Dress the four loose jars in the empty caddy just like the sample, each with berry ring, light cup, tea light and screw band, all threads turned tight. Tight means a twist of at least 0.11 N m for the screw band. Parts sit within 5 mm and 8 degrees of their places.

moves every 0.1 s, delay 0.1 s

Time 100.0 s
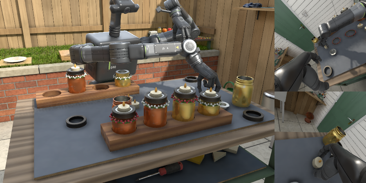C521 R584599508501600499587499451048t515515625i524579625m506579625r491540566l479539559e483554510 L560553576501600499452502588074t515498624i524409626m506408625r490460566l479461560e590546651

Rt500505500i500495500m500495500
Rt500505500i500495500m500495500
Rt500505500i500495500m500495500
R499499500t500505500i500495500m500495500
Rt500505500i500495500m500495500
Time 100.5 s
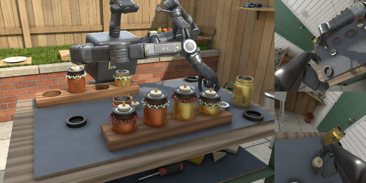C521 R584599508501600499587499451037t515520625i524573625m506573625r491540566l479539559e483554510 L560553576501600499452501588074t515498624i524409626m506408625r490460566l479461560e590546651

Rt500505500i500495500m500495500
Rt500502500i500499500m500499500
Rt500505498i500498499m500499499r499500498l500501499
Rr500500497l500501498
R498498500t501507498i500496499m500496499r500500497l501500497
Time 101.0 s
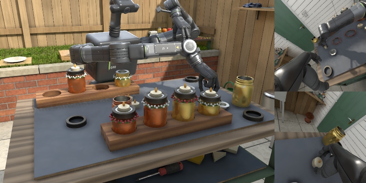C521 R584599508501600499587499450032t515523625i524570626m506570625r490540566l479539559e483554510 L560553576501600499452502588074t515498624i524409626m506408625r490460566l479461560e590546651

R498492500t501506499r500500497l501500497
R496486501
R485481503500499500500
R471478504500498500500r500501498l500501499
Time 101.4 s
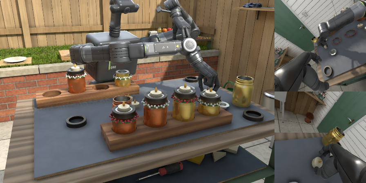C521 R584597508501600499587499451031t515523624i524569625m506569625r490540562l479539556e483553510 L560553576500600499452501588074t515498624i524409626m506408625r490460566l479461560e590546651

R457477505500497500500
R449479507500496500500
R443480509500496500500e456485474
R443481509500496501500e454485478
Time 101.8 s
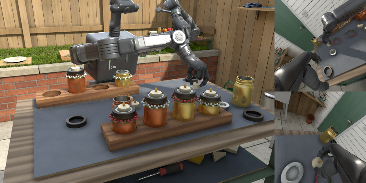C521 R569588510502600499589498454031t515523624i524569625m506569625r490541560l479540555e469548500 L560553576500600499452502588074t515498624i524409626m506408625r490460566l479461560e590546651

R443483509501496501500e455489481
R443484509501495501500e454493483
R443484509501495501500e453493486
R444482509500496501500
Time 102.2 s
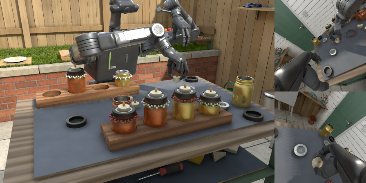C521 R546582514502600499591498459031t515523624i524569625m506569625r490541560l479540555e450543491 L560554576500600499452501588074t515498624i524409626m506408625r490460566l479461560e590546651

R443483509500496501500
R443483509501496500500
R442484509501496501500
R442484509501495501500
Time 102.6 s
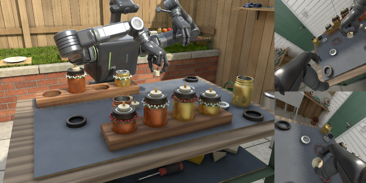C521 R523575517502600499594498465031t515523624i524569625m506569625r490541560l479540555e430541488 L560553576500600498452502588074t515498624i524409626m506408625r490460566l479461560e590546651

R442484509500495501500e449500503
R443485508500496501500e448501506
R446488509500496501500
R451492508501496501500
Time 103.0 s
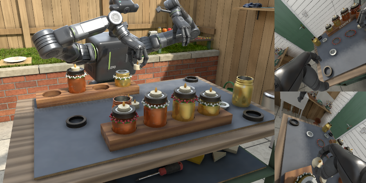C521 R500569521502600499596498471031t515523624i524569625m506569625r490541560l479540555e409541489 L560553576501600498452502588074t515498624i524409626m506408625r490460566l479461560e589546651

R465497505
R479501503501498501500
R490502502
hold
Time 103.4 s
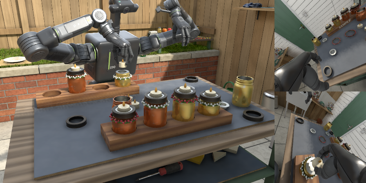C521 R484568523501600500597498474031t515523624i524569625m506569625r490541560l479540555e395545491 L559553576501600499452501588074t515498624i524409626m506408625r490460566l479461560e590546651

R499499501500500500500
hold
hold
R500501500
R501504500
